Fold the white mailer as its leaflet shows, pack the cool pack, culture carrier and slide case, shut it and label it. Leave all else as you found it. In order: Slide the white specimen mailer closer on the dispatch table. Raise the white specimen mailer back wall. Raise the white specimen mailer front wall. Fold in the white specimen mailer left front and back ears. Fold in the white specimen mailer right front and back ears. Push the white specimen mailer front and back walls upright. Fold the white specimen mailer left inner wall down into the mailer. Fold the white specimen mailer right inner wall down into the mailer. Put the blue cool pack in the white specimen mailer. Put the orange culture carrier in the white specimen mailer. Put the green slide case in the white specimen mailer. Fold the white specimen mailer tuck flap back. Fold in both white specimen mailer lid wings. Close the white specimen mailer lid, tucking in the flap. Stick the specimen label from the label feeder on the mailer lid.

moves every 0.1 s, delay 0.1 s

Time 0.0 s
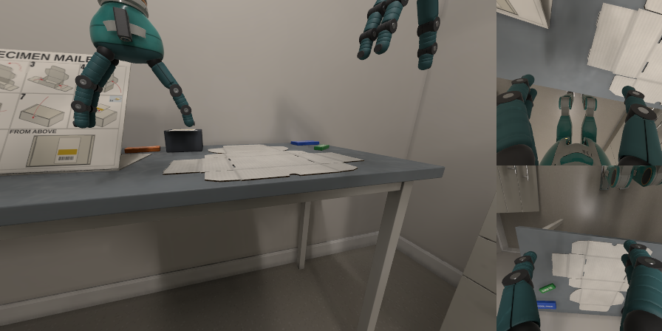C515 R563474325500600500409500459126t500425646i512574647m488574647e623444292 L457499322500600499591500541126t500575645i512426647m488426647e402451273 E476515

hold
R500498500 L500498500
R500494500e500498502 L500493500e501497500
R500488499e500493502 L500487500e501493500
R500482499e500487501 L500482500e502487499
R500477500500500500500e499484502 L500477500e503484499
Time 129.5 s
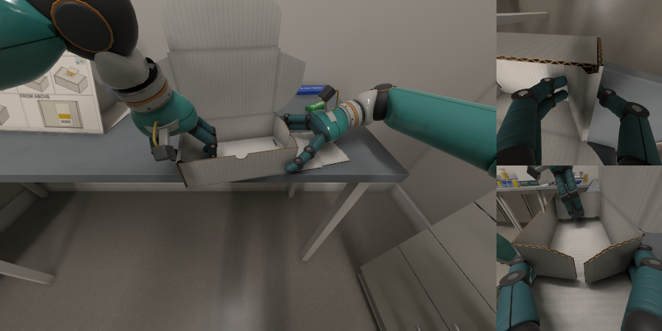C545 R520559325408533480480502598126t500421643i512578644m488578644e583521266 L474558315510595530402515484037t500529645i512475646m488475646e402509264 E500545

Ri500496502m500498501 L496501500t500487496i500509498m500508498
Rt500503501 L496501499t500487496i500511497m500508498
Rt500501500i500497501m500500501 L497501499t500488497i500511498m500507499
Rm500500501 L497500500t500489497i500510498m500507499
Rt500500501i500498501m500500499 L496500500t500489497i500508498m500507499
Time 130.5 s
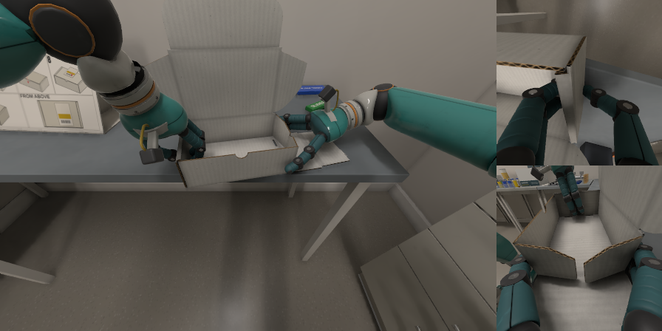C545 R520559325408533480479502598126t500421643i512580644m488578644e583521266 L470559314510595530402515484005t500512643i512490644m488490644e399509262 E500545

Lt500486494i500510497m500511496
Lt500485493i500511496m500512495
Lt500484493
Ri500498501 Lt500483492i500512495m500513494
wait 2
L501501501499499504500t500488495i500509497m500510497
L502502501498497508500t500491497i500507498m500507498
L503503501498497510500t500493498i500505499m500506498
Rt500499500 L502503500498497509500t500493497i500503499m500505498
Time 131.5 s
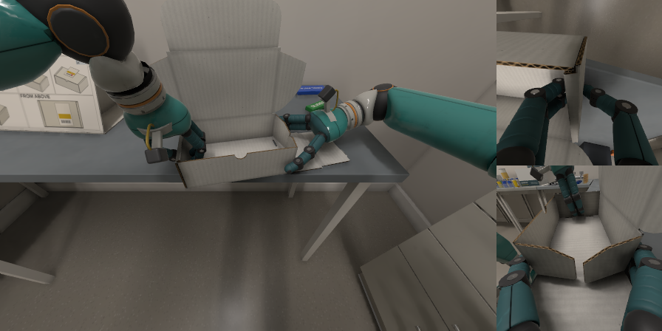C545 R520559325408533480480502598126t500421643i512579644m488578644e583521266 L470559315503596529402509482004t500513644i512491645m488491645e402509265 E500545

L501503500499498506500m500504498
hold
Rt500501500
hold
Lt500494497i500502499m500503499
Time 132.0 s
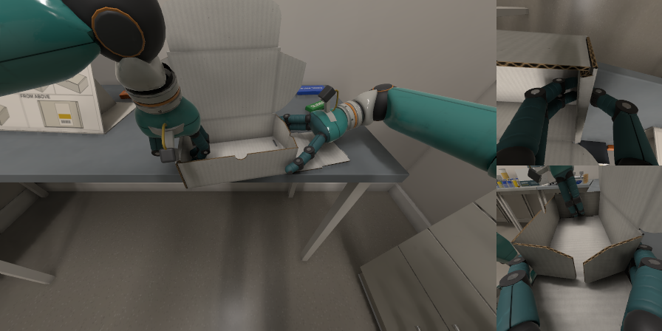C545 R520560325408533480480502598126t500420643i512579644m488578644e583521266 L470559315494596528402500479005t500513644i512491645m488491644e406509268 E500545

Rt500502501 Lt500494498
Rt500505502i500497501m500498500 Lt500492497i500503499m500504499
Rm500498501 Lt500485493i500509496m500510496
Rt500505502m500498501 Lt500481491i500512495m500513495
Rt500506503i500495502m500497502 Li500513495
Rt500507503i500494503m500495502 Lt500481490i500512495m500513494
hold
Rt500504502i500497502m500497501
Rt500502501m500499500
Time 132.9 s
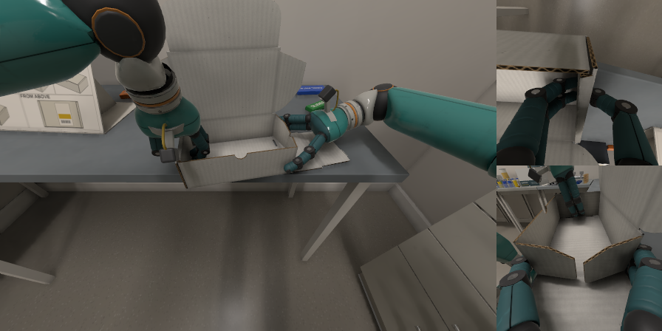C545 R520559325408533480479503598126t500424644i512578644m488576645e583521266 L470559315494596528402500479004t500512644i512492645m488492644e406509268 E500545

Rt500501500i500497501
Rm500500501
Rt500501500i500497501m500501500
Rt500500501 L500502500499500499500t500483492i500510496m500511496
L500501500500501496500t500488495i500506498m500507498
L500500499501502493500t500492497i500504499m500505499
Rt500501500 L500499499502503491500t500494498i500502500m500503499
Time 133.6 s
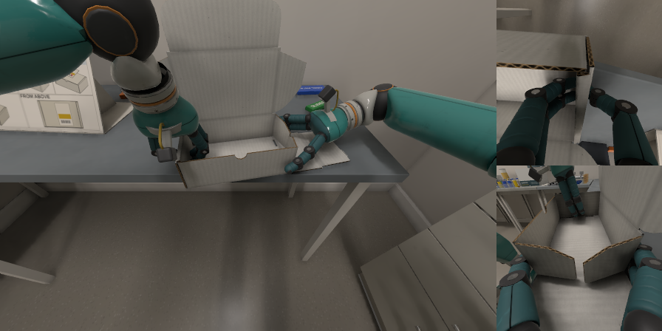C545 R520559325408533480479502598126t500421643i512578644m488578645e583521266 L470559315498596528402503480004t500512644i512491645m488491645e405509267 E500545

L500498499502503491500t500495498i500501499m500502499
L500498500t500496499i500501500
Lt500498500i500499500m500501500
Lt500499500m500501500
Lt500499500i500499500
